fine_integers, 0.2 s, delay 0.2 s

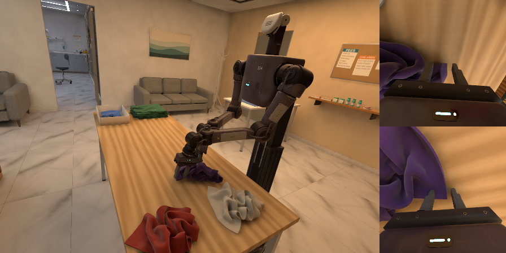R 409 -11 815, 7 5 -100, -1 -100 -5, 40. L 566 141 835, 25 5 -97, 95 19 26, 45. Base. Camera 829 886 1423, -33 -87 -36, -94 31 11
40930,-1115,81536,-30879,145,-1048,4034,56636,14061,83524,18805,22895,2962,4547,0,0,0

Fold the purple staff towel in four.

40906,-1081,81273,-30876,131,-1070,4033,56782,14090,83231,18793,22889,2964,4547,-1,-19,0
